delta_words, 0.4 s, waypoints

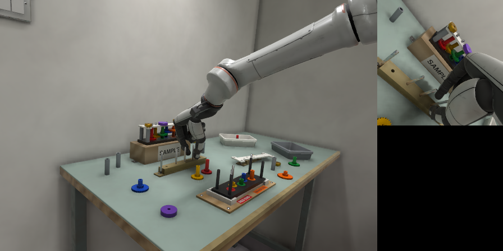R 27 216 747, 17 95 26, -73 -6 68, 5, tips 22 47 176, 22 86 179, 9 62 106, -14 57 94, -30 56 85. Base. Camera 1065, 1 17 99, 100 -7 0

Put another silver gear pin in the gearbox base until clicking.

R right 1 tipaway 0 close 5t499504500i500495500m500500500r500500500l500500499 B500500500
